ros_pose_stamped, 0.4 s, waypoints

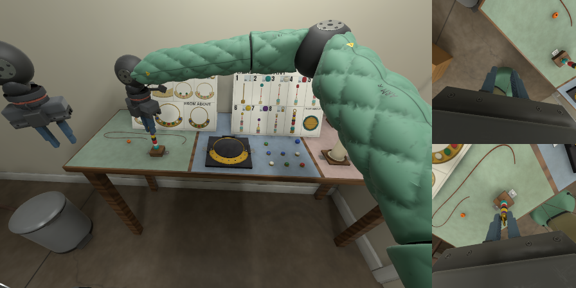R 610 320 124, 0 0 -100, -39 -92 0, 14. L 452 501 180, 0 0 -100, 55 -83 0, 30. Head 7 41. Camera 143 17 488, 75 9 -66, 12 -99 0
right_pose: {position: {x: 0.6095, y: 0.3201, z: 0.1244}, orientation: {x: -0.980, y: 0.200, z: -0.002, w: 0.001}}
right_gripper: {position: 0.0139}
left_pose: {position: {x: 0.4525, y: 0.5008, z: 0.1800}, orientation: {x: -0.957, y: -0.290, z: -0.001, w: 0.000}}
left_gripper: {position: 0.0302}
head: {pan: 0.120, tilt: 0.709}

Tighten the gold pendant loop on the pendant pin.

right_pose: {position: {x: 0.6097, y: 0.3192, z: 0.1247}, orientation: {x: -0.796, y: 0.605, z: -0.002, w: -0.001}}
right_gripper: {position: 0.0079}
left_pose: {position: {x: 0.4526, y: 0.5006, z: 0.1800}, orientation: {x: -0.957, y: -0.290, z: 0.001, w: 0.000}}
